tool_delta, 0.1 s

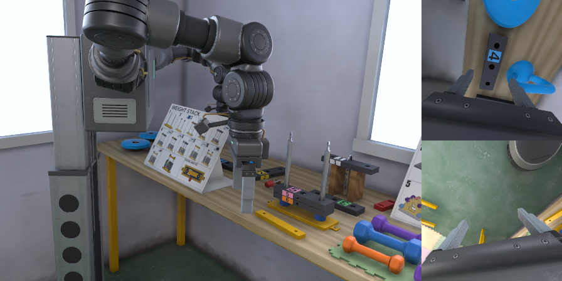R 72 293 720, 0 100 0, -7 0 100, 110. L 77 424 1657, 8 99 7, 76 -10 64, 78. Base. Camera 1308, 1 25 97, 100 -3 0

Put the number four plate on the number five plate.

L500499506 B500500500
